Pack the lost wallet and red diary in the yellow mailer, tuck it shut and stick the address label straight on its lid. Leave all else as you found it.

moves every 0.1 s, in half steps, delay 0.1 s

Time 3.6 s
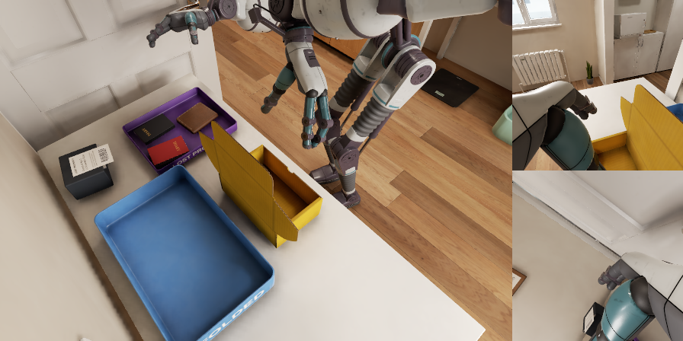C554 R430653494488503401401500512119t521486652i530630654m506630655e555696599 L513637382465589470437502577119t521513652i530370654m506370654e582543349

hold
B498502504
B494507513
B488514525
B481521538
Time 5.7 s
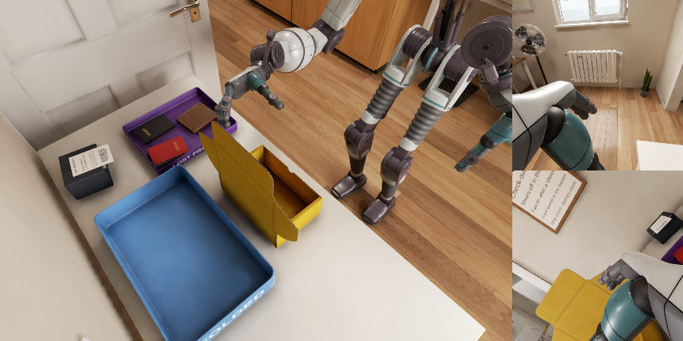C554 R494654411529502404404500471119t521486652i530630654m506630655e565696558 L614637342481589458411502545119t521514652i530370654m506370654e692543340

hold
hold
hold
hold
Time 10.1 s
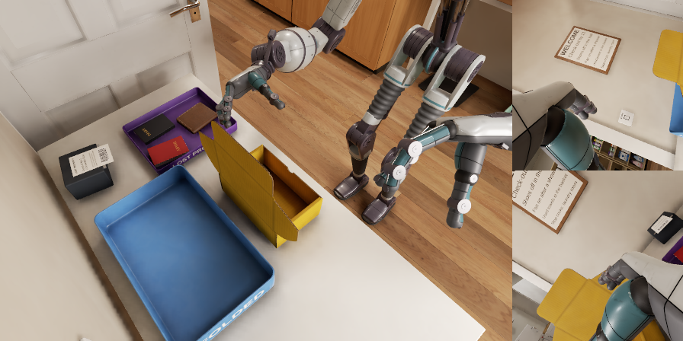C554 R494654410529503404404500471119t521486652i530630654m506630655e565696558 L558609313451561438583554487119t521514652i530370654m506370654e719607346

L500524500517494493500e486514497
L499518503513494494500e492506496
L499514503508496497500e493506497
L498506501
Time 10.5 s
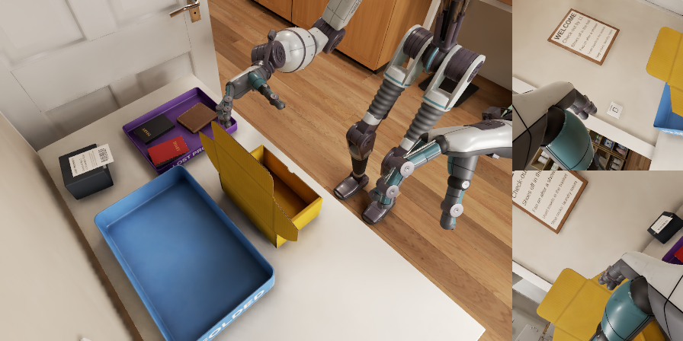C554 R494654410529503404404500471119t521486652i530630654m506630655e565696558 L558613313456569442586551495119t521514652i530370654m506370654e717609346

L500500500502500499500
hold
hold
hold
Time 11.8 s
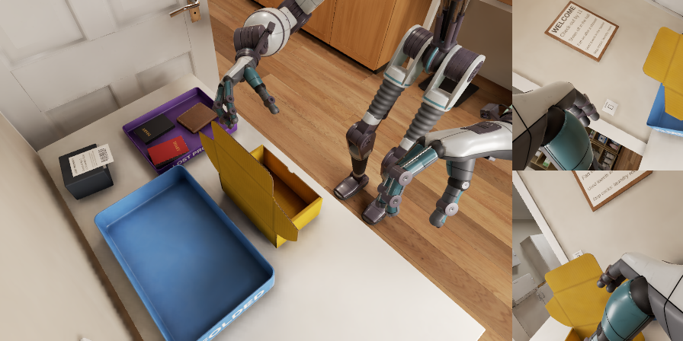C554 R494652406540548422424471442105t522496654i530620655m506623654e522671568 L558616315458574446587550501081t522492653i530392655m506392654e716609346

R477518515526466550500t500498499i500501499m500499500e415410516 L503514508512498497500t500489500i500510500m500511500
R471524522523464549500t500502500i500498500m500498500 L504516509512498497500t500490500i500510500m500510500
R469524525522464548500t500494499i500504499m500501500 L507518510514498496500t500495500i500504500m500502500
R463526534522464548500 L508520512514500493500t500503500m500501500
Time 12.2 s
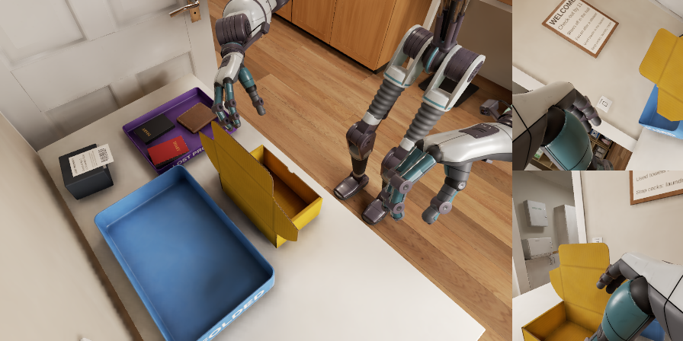C554 R489657410536572440449461423102t521498654i530619655m506621654e510658570 L559619316461578451588547505058t522481653i530403655m506403654e716609345

R457528540520462549500 L507520514516500494500t500501500i500502500m500502500
R452528547519458547500i500501500 L506520516516498494500i500501500m500501500
R448526551517458544500 L506520516516498494500t500487499i500508499m500503499
R442522558514458543500 L506518516514500493500t500499500i500501500m500501500
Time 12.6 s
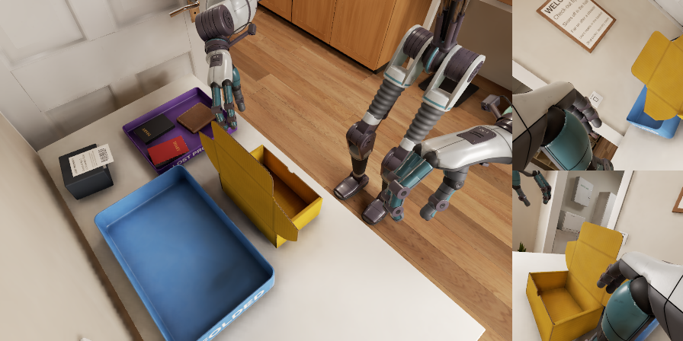C554 R480664419521590461487463408106t521495654i530621655m506621654e502646571 L561624320465585460590543511055t522481653i530406655m506406654e716609345

R439522564514456543500 L508516516514500493500t500499500i500501500
R434516570513454544500 L508514516513500494500t500503500i500497500
R430512575512452543500 L506514516511500495500
R428508579509450539500 L504514514511500495500
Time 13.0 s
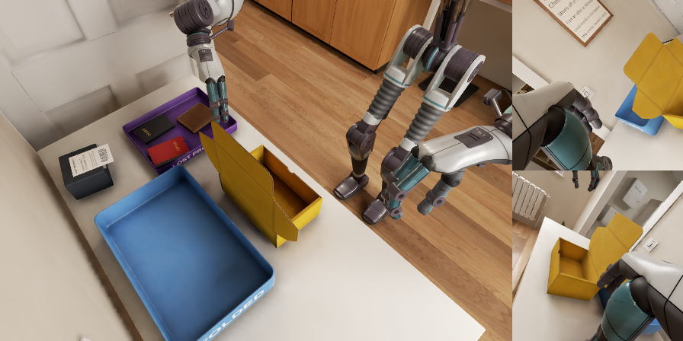C554 R464669435498597474532476408106t521495654i530621655m506621654e498638574 L562628324469590469592536515050t522478653i530408655m506407654e716608345

R427506582508450538500 L506512513509500496500
R429522581506454534500 L505508511508502497500
R439544571504460528500 L504506509508502497500
R462574547502474518500e506506508 L502506506
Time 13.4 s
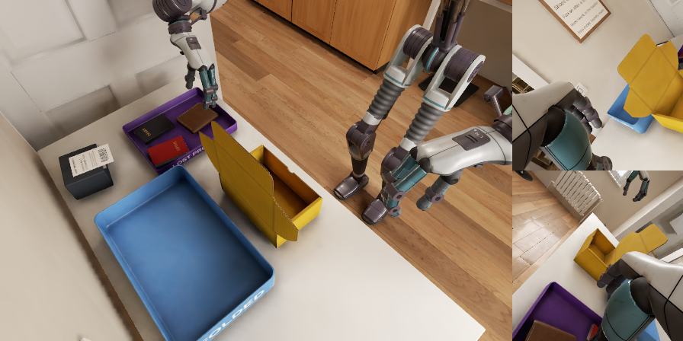C554 R451671451483595475563492423106t521495654i530621655m506621654e497634577 L564630326471592475593533517051t522477653i530407654m506407654e717608345

R483592518503488508500e510518501 L501504504503500498500
R498582504 L501504502503500498500
R499550498 L501502502
R500524500
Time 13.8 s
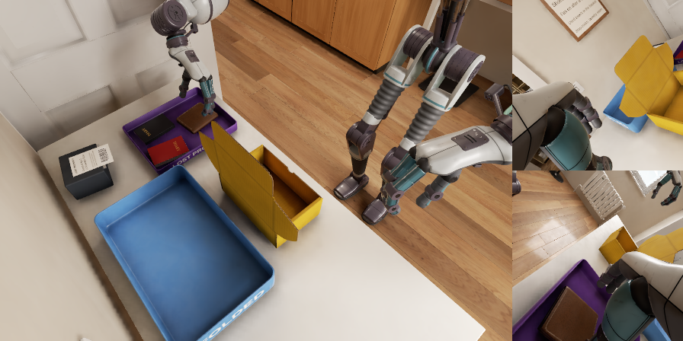C554 R445688457478594474573498432106t521495654i530621655m506621654e499638577 L564631327473594478593531518051t522477653i530407654m506407654e716608345

hold
hold
hold
R499512498
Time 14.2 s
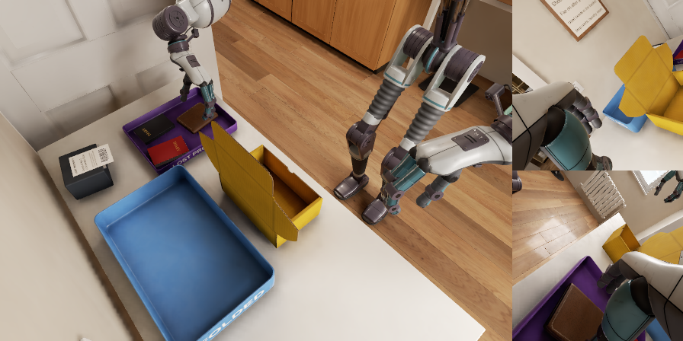C554 R446690457478594474573498431106t521495654i530621655m506621654e499638577 L564632328473594478593531518051t522477653i530407654m506407654e716608345

R498524497
R498538497
R496544498
R497540499
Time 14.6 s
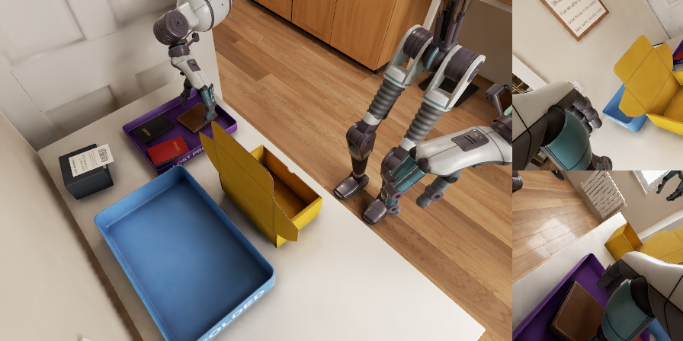C554 R445694456478594474573498431106t521495654i530621655m506621654e500640575 L564632328473594478593531518051t522477653i530407654m506407654e716608345

R500528500
R500514500
hold
R500500500
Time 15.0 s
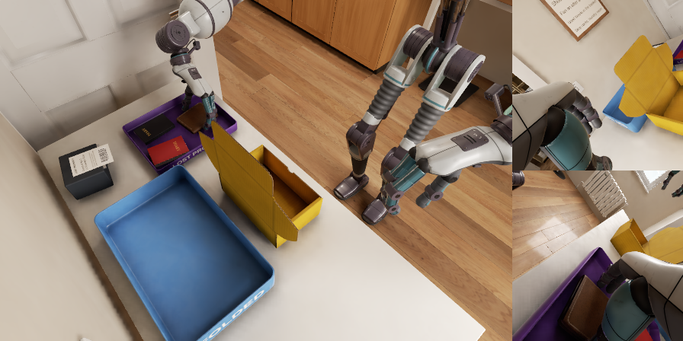C554 R445701456478594474573498431106t521495654i530621655m506621654e501643574 L564632328473594478593531518051t522477653i530407654m506407654e716608345

hold
Ri500499500m500498500
Rt500503500i500495500m500495500
hold
Rt500503500i500495500m500495500
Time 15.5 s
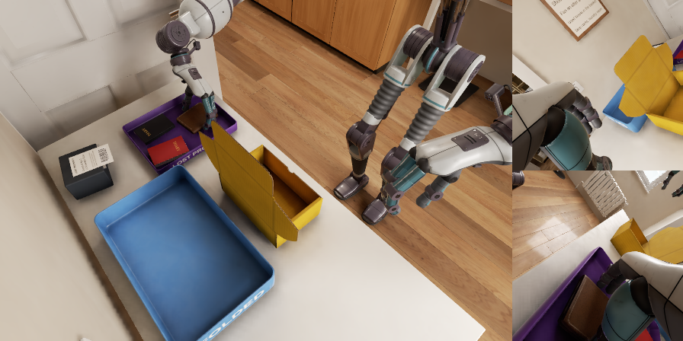C554 R445701456478594474573498431100t521497654i530618655m506617654e501643574 L564632328473594478593531518051t522477653i530407654m506407654e716608345

Rt500503500i500495500m500495500
Rt500503500i500495500m500495500
R500502500t500503500i500495500m500495500
Rt500503500i500495500m500495500
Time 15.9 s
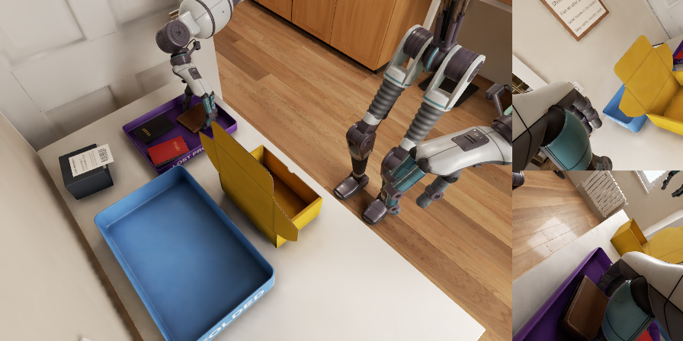C554 R445701456478594474573498431093t521499654i530614654m506612654e501643574 L564632328473594478593531518051t522477653i530407654m506407654e716608345

Rt500503500i500494500m500495500
Rt500499500i500494500m500501500
Ri500494500m500501500
Ri501494500
Rt500505501i501496501m500498500
Rt501514501i500492501m500495500
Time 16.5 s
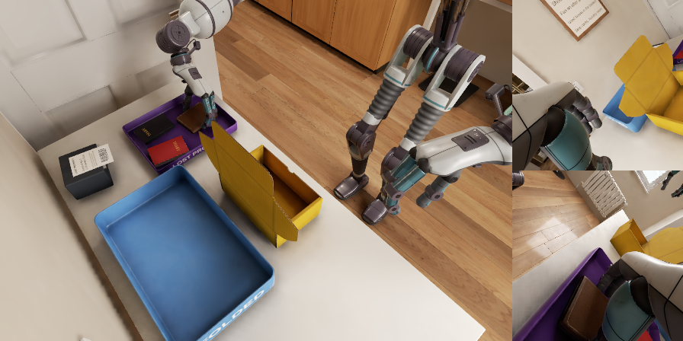C554 R445701456478594474573498431091t521498653i529608654m506611654e501643574 L564632328473594478593531518051t522477653i530407654m506407654e716608345

Rt501523501i500487500m500492499
Rt501522500i500485499
R500500500m500493499
R500488500t501521500i500485499m500493499
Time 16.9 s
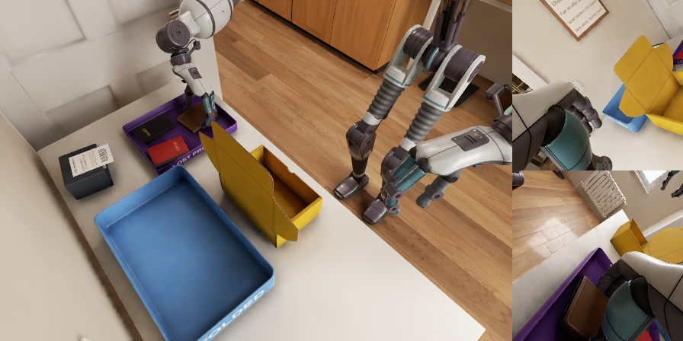C554 R445701456478594474573498431085t521503654i529607654m506608654e501643574 L564632328473594478593531518051t522477653i530407654m506407654e716608345

R499468498
R499436498i500486500
R502416496
R519414478500502500500e485470503 L502500499
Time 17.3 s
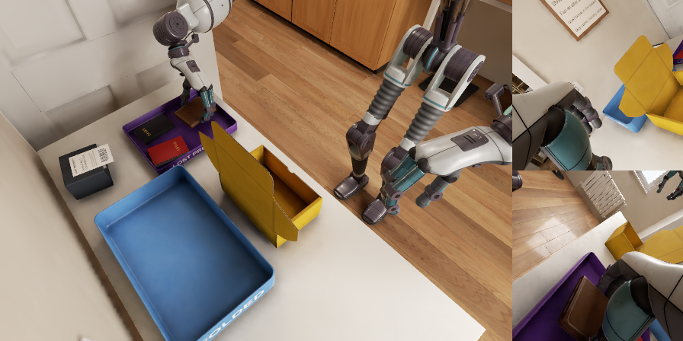C554 R445692456478594474572498431084t521503654i530607654m506608654e500641575 L564632328473594478593531518051t522477653i530407654m506407654e716608345

R536424457
R553444436500504500500
R563460422500504500500
R569468416500504500500
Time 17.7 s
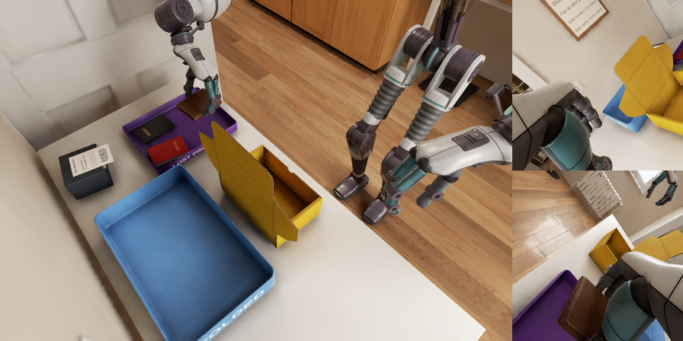C554 R455677444477594475570499429084t521503654i530607655m506608654e496637571 L564632328473594478593531518051t522477653i530407654m506407654e716608345

R569466416499504498500
R568470419499504498500
R568470419
R569476416500504500500e491510439
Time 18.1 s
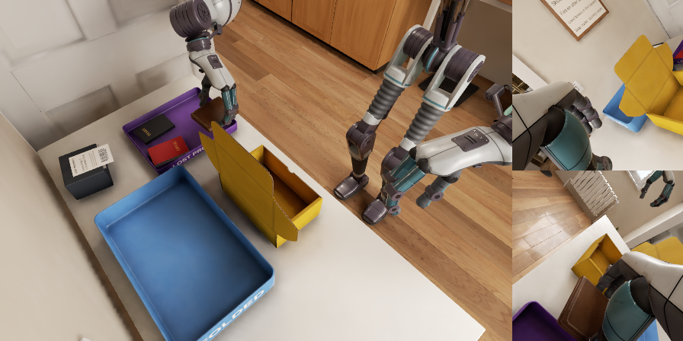C554 R467671428476594476568499427084t521503654i530607655m506608654e495640562 L564632328473594478593531518051t522477653i530407654m506407654e716608345

R569482413
R567488412497504499500
R567494412497504499500
R567498412498504501500
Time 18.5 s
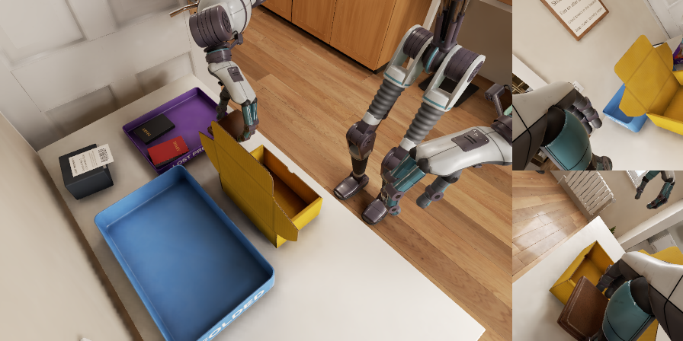C554 R481667409476594477566498425084t521503654i530607655m506608654e493643548 L564632328473594478593531518051t522477653i530407654m506407654e716608345

R566500411500504500500
R566504411500504500500
R564506412
R558520414497502499500
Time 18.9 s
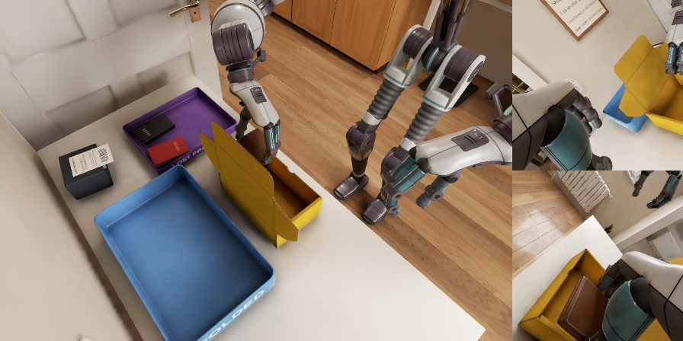C554 R495668390475594478564499423084t521503654i530607655m506608654e494647530 L564632328473594478593531518051t522477653i530407654m506407654e716608345

R547532419497502499500
R532532440498502501500
R518524462
R506512484
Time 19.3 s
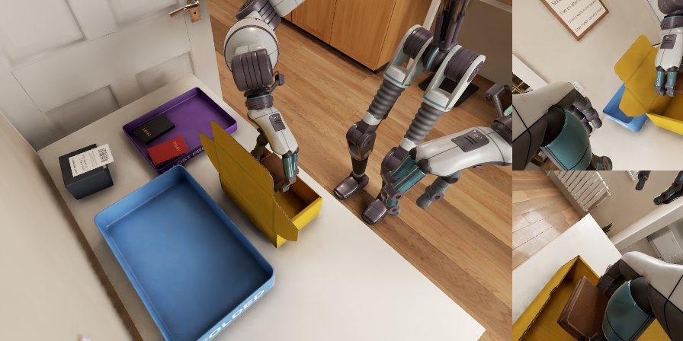C554 R504674374474594478563499422084t521503654i530607655m506608654e499651513 L564632327473594478593531518051t522477653i530407654m506407654e716608345

R502504496
hold
hold
R497512499
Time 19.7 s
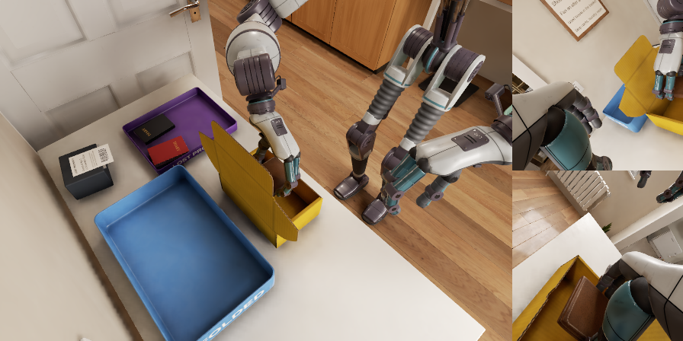C554 R504675374474594477563498422084t521503654i530607655m506608654e499651512 L564632328473594478593531518051t522477653i530407654m506407654e716608345

R494528499
R493550497
R496566498
R500576500
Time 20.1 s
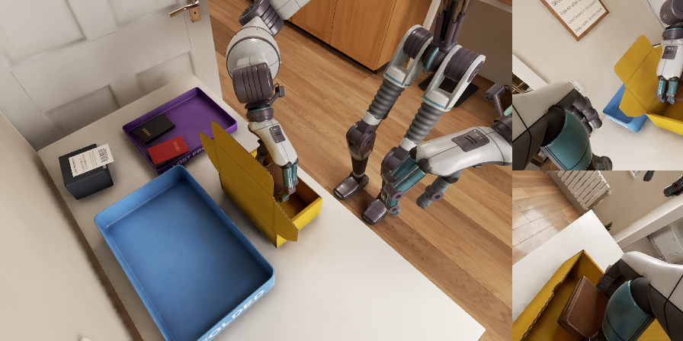C554 R503682373474594477563498422084t521503654i530607655m506608654e500653513 L564632328473594478593531518051t522477653i530407654m506407654e716608345

R500576500
R500564500
R500552500
R500536500
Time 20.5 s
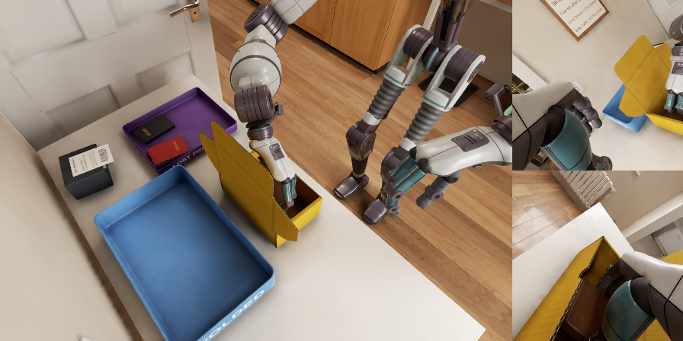C554 R503697373474594477563498422084t521503654i530607655m506608654e504659514 L564632328473594478593531518051t522477653i530407654m506407654e716608345

R501526502
R500512500
hold
hold
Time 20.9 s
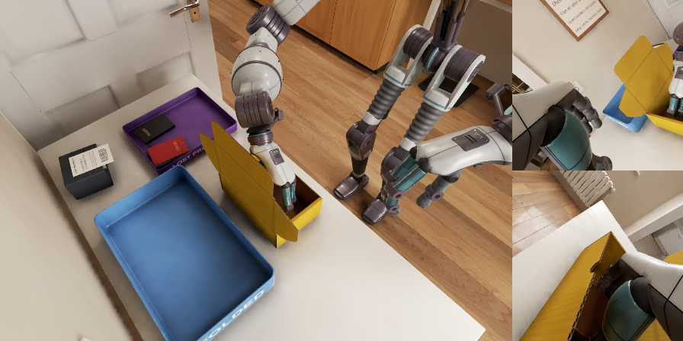C554 R503701373475594477563497422084t521503654i529607655m506608654e506661515 L564632328473594478593531518051t522477653i530407654m506407654e716608345

hold
R498504501t501510501i500493500m500497500
Rt501500500i500499500m500499500
R498502501t500499500i500501500m500501500
hold
Rt500501500i500501500m500501500
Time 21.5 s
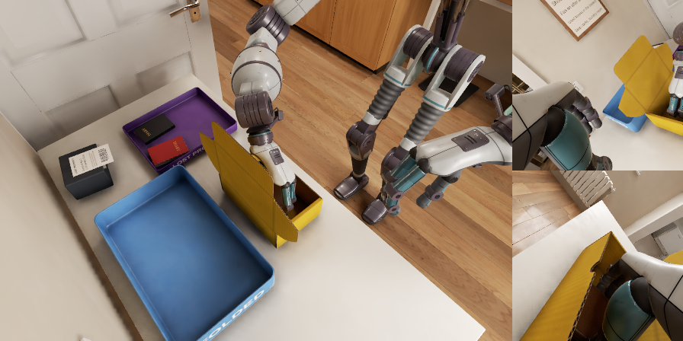C554 R503701373475594477563498422088t521500653i529608654m506609654e506661515 L564632328473594478593531518051t522477653i530407654m506407654e716608345

R500500500t500501500i500501500m500501500
R501484502t500498500i500504500m500504500
R501462502t500497501m500505500
R500428500i500503500m500503500e475470495
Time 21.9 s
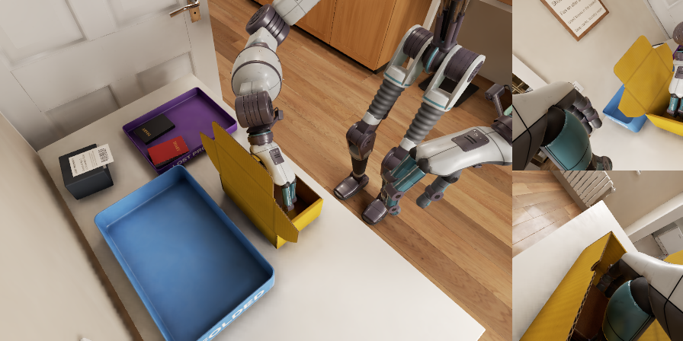C554 R503699373474594477563498422092t521499653i529611655m506612654e505660515 L564632328473594478593531518051t522477653i530407654m506407654e716608345

R502406506t500499500i500504500m500504500
R496396522t500501499i500504500
R490400543t500502499
R478416565502502499500
